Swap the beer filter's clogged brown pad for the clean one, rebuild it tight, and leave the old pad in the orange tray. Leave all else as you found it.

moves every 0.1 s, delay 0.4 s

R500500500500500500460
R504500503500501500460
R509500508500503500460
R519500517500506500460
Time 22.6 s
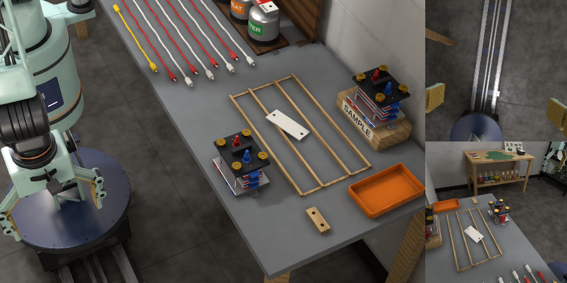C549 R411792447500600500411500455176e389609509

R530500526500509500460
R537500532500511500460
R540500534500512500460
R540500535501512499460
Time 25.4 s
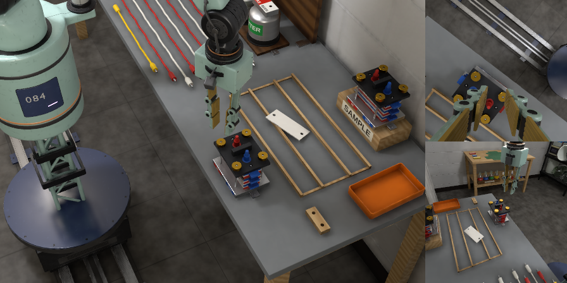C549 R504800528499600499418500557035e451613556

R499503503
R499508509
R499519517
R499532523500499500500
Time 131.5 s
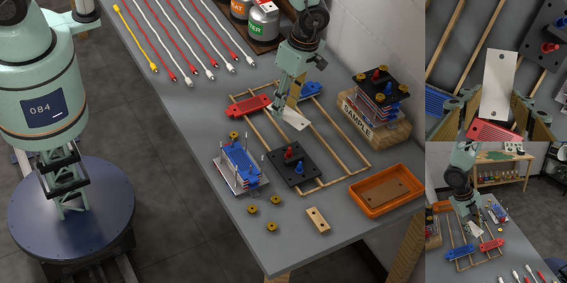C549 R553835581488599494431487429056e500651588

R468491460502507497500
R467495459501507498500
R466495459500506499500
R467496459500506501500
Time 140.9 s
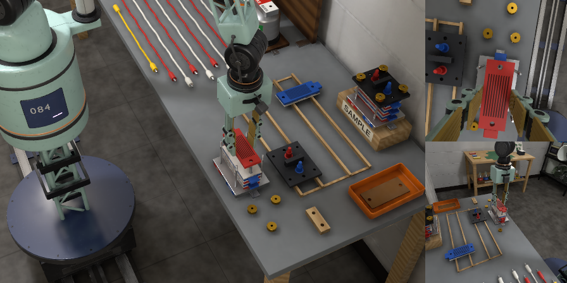C549 R518824532500600501410500457051e476630547

R500505500
R500509501
R500514501
R500516500
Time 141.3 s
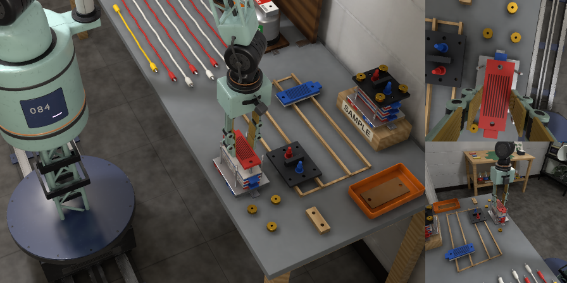C549 R518825532500600500410500456051e477631547

R500518500
R500516500
R500509500
hold
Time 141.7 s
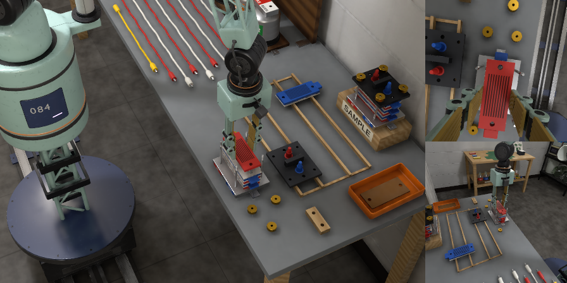C549 R518828532500600500410500456051e479633547

hold
hold
R500500500500500500517
hold
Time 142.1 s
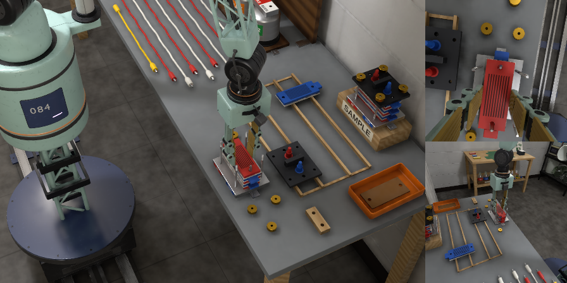C549 R518835532500600500410500456051e483638545

hold
hold
R500499500
R500491500
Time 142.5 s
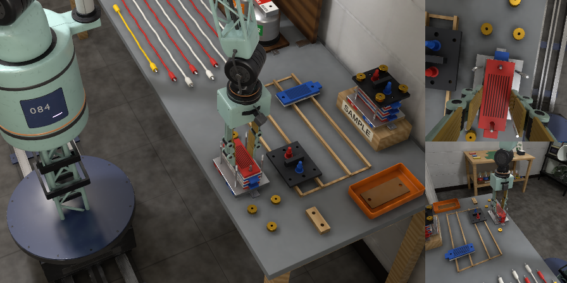C549 R518835532500600500410500456053e483638545

R500481500500499500500
R500465500500497500500
R501454502500493500500
R505452509500486500500
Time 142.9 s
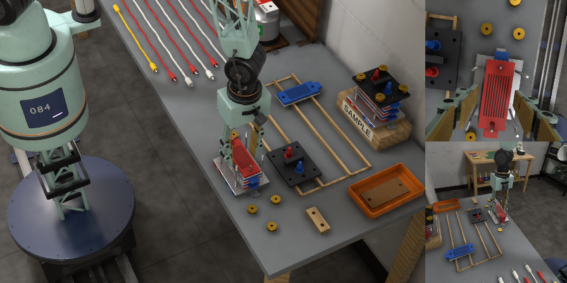C549 R518834532500600500410500456068e483638545

R510460517500479501500
R518476529500475501500
R524489538500474501500
R528503545500476501500
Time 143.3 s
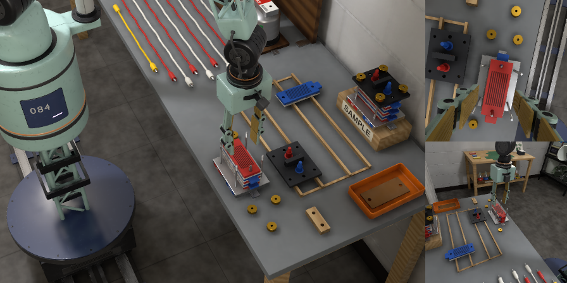C549 R518818532501600500414501450068e475628548

R529512547501478501500
R529516548501479500500
R530517548501480499500
R529516548501480499500
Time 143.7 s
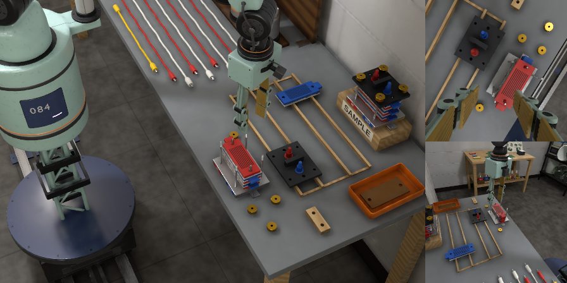C549 R527809545500600499437499423068e471621559

R529516547502480499500
R529516547502479499500
R529517548502479498500
R529517548502480498500
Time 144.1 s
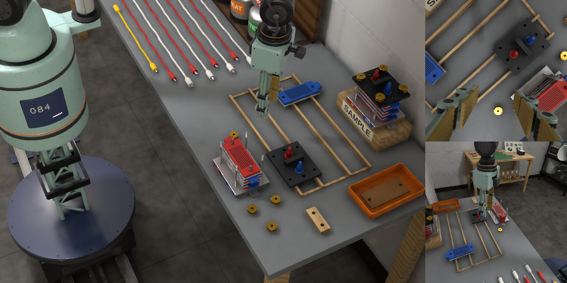C549 R539816565499600499463498407068e481627573

R529517547501480498500
R529518546501480499500
R528521546501479499500
R524528539502479499500
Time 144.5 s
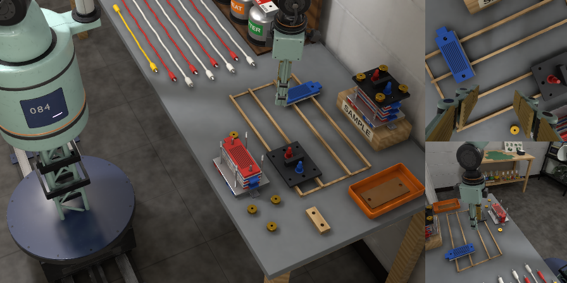C549 R551822585499600499493499400068e489636586

R519535531502479498500
R512532517502483498500
R505524507502488498500
R501512501
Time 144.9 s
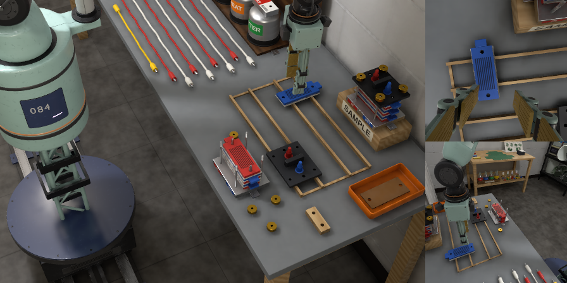C549 R563830604498600498523499403068e497646599

R500505499501499498500
hold
R500500500
R500502500500500500500
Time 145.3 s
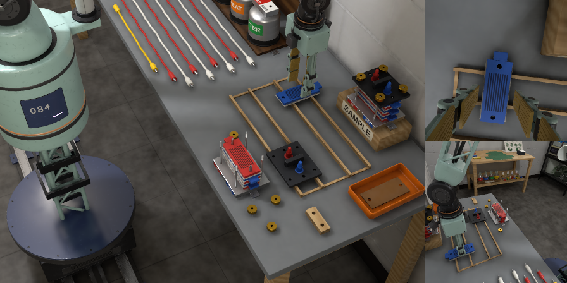C549 R567842610499600499544500410068e504658605

R500507500
R500514500
R499518500
R500516500
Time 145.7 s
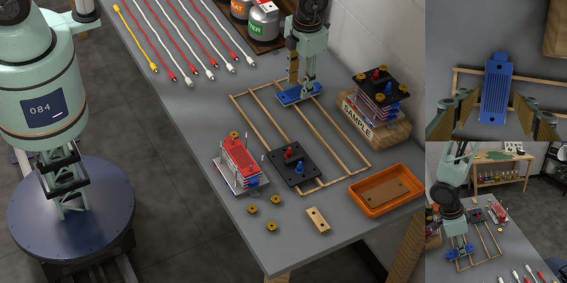C549 R567842610500600500544500410068e504658604

R500509500
hold
hold
hold
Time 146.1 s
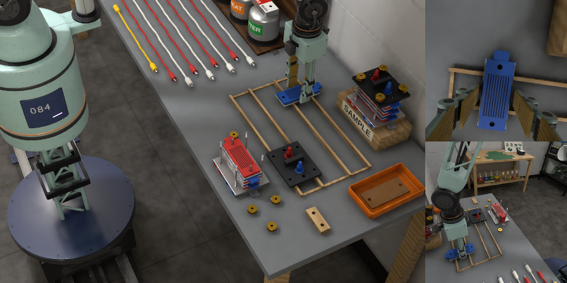C549 R567848610500600500544500410068e506662605

R500500500500500500487
R500500500
hold
hold
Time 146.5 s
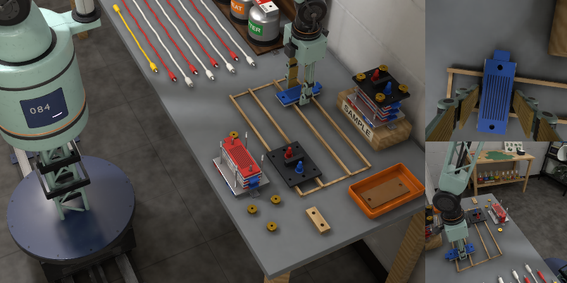C549 R567850610500600500544500410068e507663605

R500499500
R500493500
R499484499500503500500
R496471494500511500500
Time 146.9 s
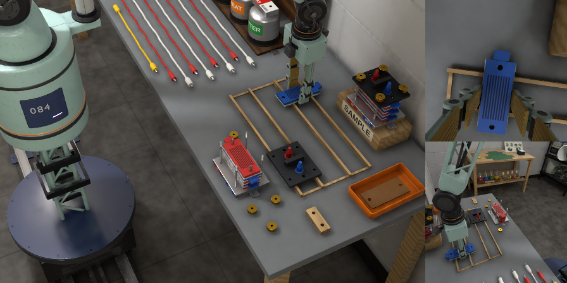C549 R567850610500600500544500410057e507663605

R492464486500519500500
R484465474500522500500
R478473464500522501500
R474481457501522501500
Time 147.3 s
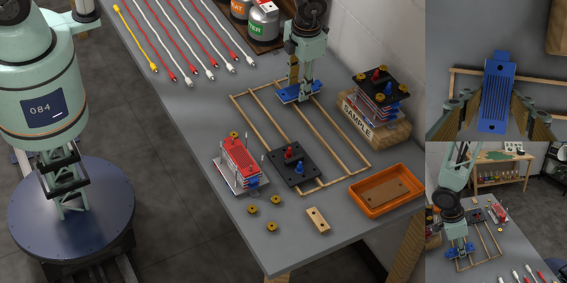C549 R566845610500600500541500409056e506661605

R473485455500522501500
R472487454500521501500
R472488455499521502500
R471488454499521502500
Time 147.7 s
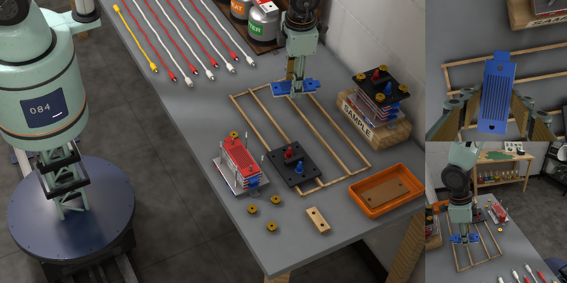C549 R559832598501600500510500401056e498648598

R473488455499521502500
R472488455500521502500
R473488455499521501500
R472487455499521501500
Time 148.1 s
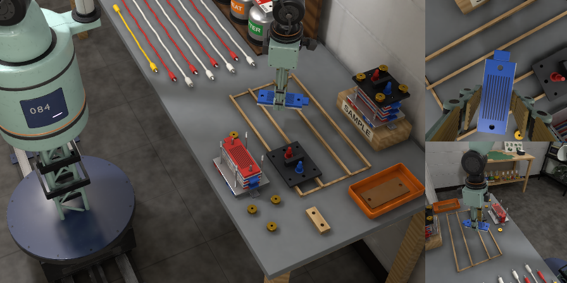C549 R547827579501600501478501402056e492639584

R472487455499521502500
R473488454499521502500
R473489455499521502500
R475493459499521501500
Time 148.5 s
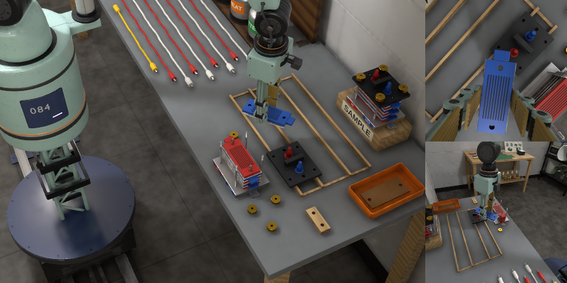C549 R535821560502600501449501414056e484632570

R478501464499520501500
R485514475499518502500
R492523486499516502500
R497525495498510501500
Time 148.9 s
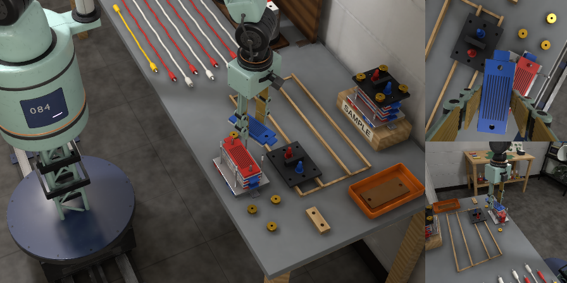C549 R524816541501600501425502434056e476626557

R499519499
R500510500
hold
R500499500500500500500
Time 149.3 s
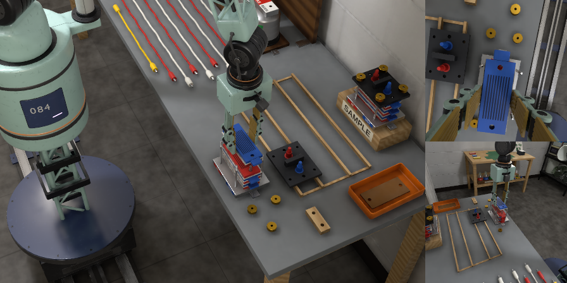C549 R518823532500600501411501455056e475628548

hold
hold
R499504500
R499508500
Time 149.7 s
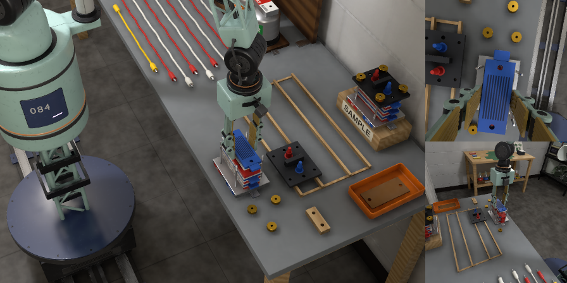C549 R518827532500600500410500456056e478632547

R500512500
R500512500
R500512500
R500511500
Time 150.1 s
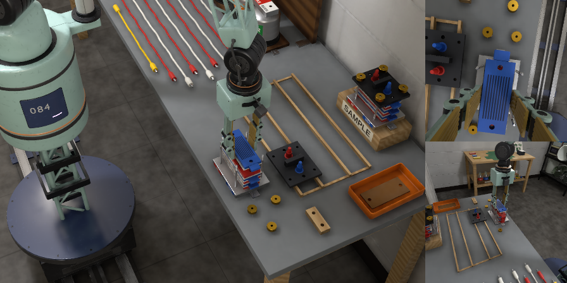C549 R518827532500600500410500456056e478632547

R500507500
hold
hold
hold
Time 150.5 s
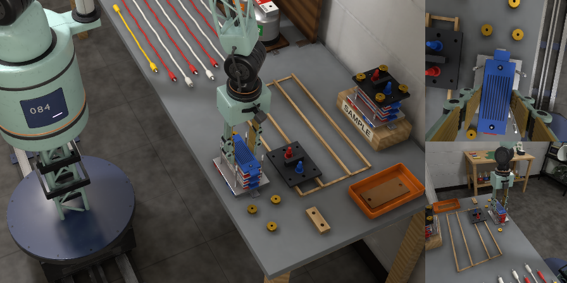C549 R518833532500600500410500456056e481636546

R500500500500500500517
hold
hold
hold
R500499500
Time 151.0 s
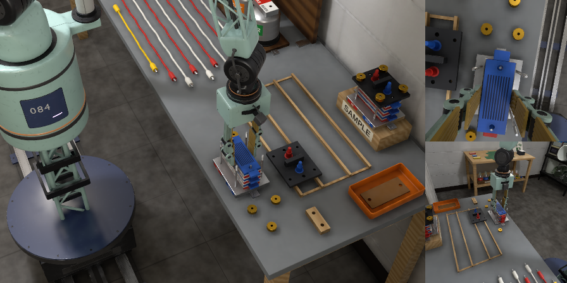C549 R518834532500600500410500456056e482637545

R500493500
R500484500
R500470500
R502460500
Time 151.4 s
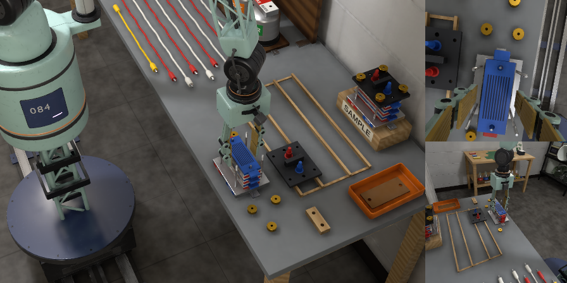C549 R518834532500600500410500456073e482637545

R508461501
R517470503
R531484504
R542494506
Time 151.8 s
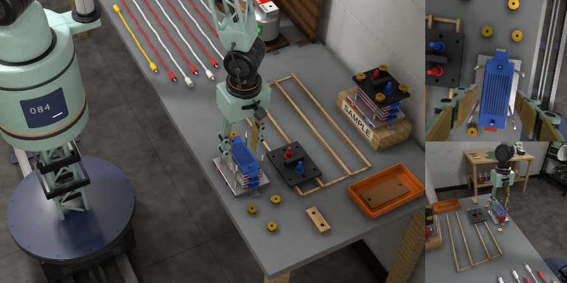C549 R518827532500600500410500456073e478632547

R549504506
R551511507
R549518506
R546526506
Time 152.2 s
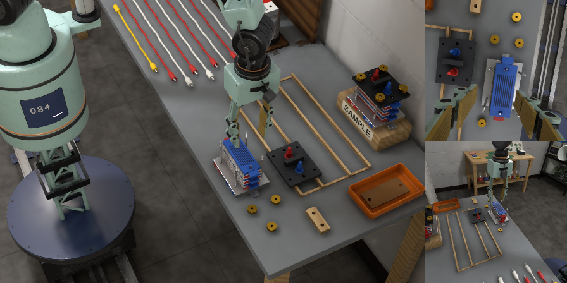C549 R525814533500600500410500456073e473625551

R536534505
R525538504
R513532502
R505522500
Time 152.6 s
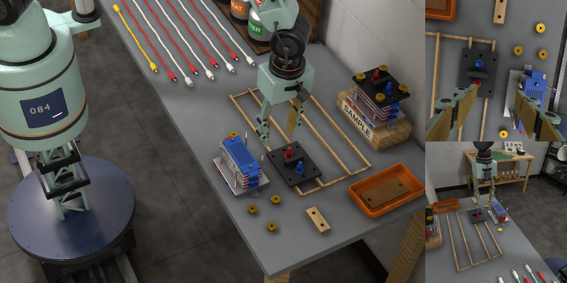C549 R545817535498600500410498456073e483635554

R501511500
hold
hold
hold
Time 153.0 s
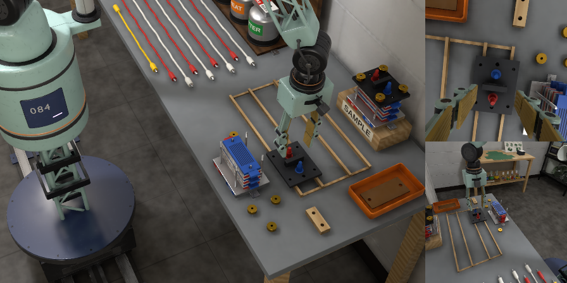C549 R557831537498600500410498456073e494649554

R500505500
R500512500
R501520500
R501524500
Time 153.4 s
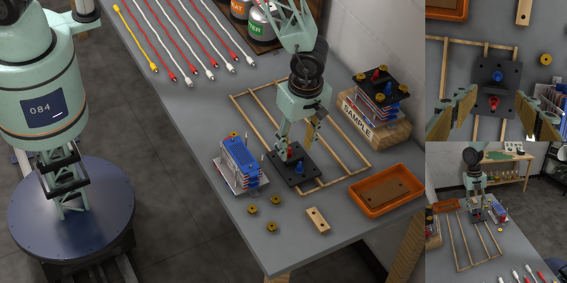C549 R557834537500600500410500456073e495651554

R500521500
R500515500
hold
R500503500
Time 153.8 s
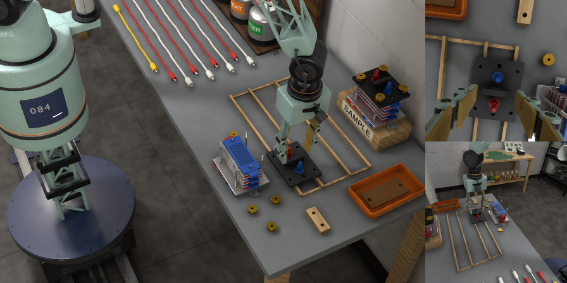C549 R557839537500600500410500456073e497654553

hold
hold
R500500500500500500476
hold
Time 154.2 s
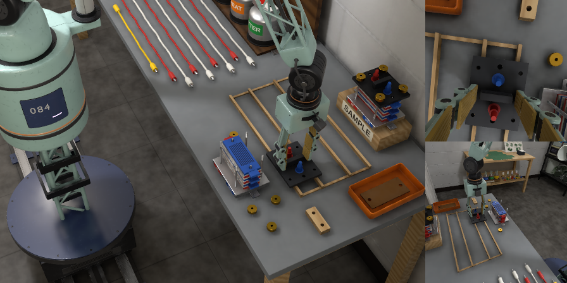C549 R557845537500600500410500456073e500659553

hold
hold
hold
hold
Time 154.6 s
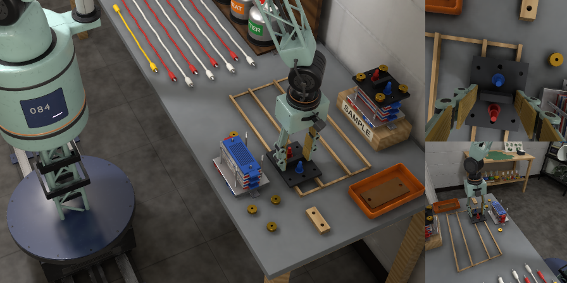C549 R557845537500600500410500456070e500659553

R500498500
R500493500
R499484500
R498470500
R496457499
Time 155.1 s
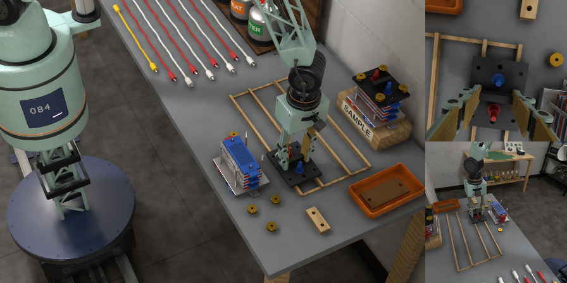C549 R557845537500600500410500456059e500659553

R490451498
R482453497
R472460496
R463466495
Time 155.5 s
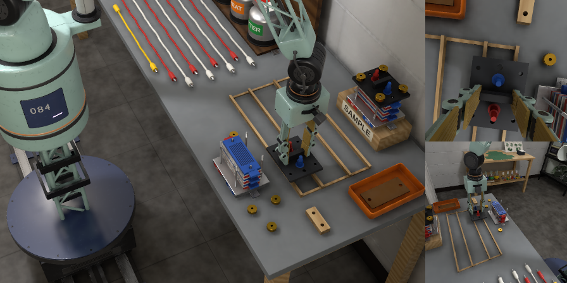C549 R557837537501600500410501456059e497654553

R456474494
R453481494
R452488494
R454494494
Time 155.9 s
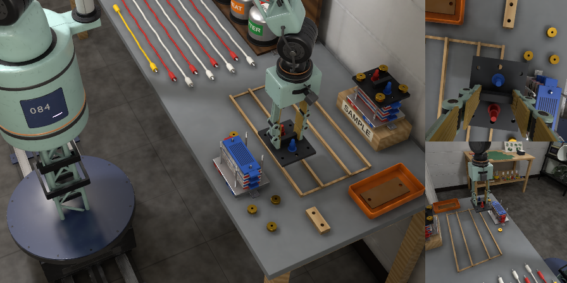C549 R547818535501600500410501456059e485637554

R463505495
R474515496
R486520499
R494517500
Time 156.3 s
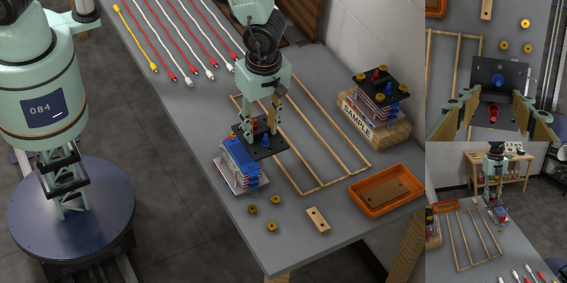C549 R528811533502600500410502456059e473624553

R498509500
R500504500
hold
hold
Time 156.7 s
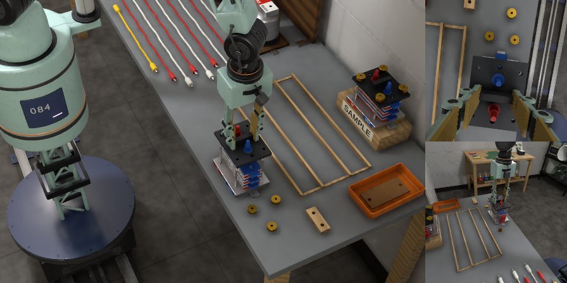C549 R518817532500600500410500456059e472624549

R500503500
R500507500
R501511500
R500512500
R500513500
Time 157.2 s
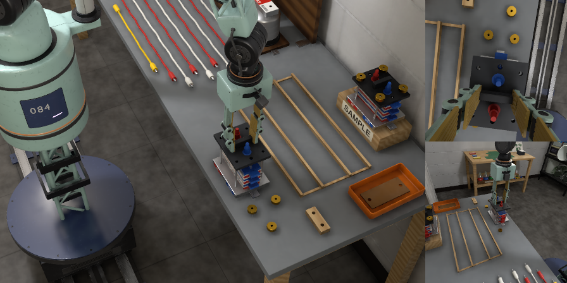C549 R518819532500600500410500456059e473626549

R500512500
R500506500
R500501500
hold
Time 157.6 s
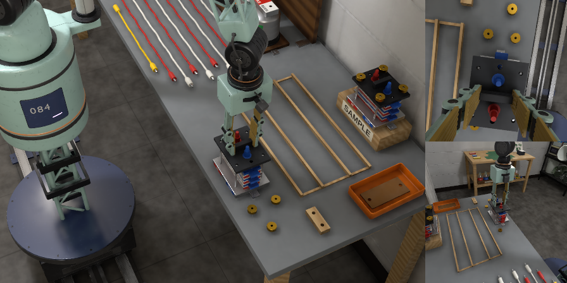C549 R518823532500600500410500456059e476629548

hold
R500500500500500500510
R500500500500500500506
hold
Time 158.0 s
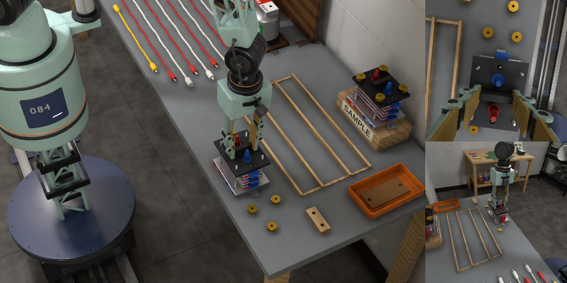C549 R518826532500600500410500456059e478632547

hold
R500496500
R500488500
R499475502500499500500
